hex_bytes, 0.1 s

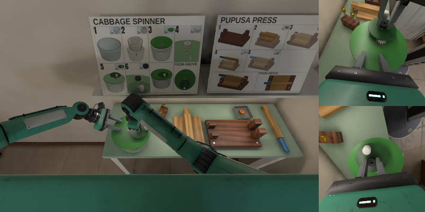R -108 672 342, 0 100 1, -18 1 -98, 25. L -221 699 368, 75 66 -1, -1 0 -100, 40. Base. Head 0 54. Camera 1703, 0 81 58, 100 0 0

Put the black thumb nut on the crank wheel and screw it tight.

8008008008087FE81DA2B800800800800800800A28800800800800800
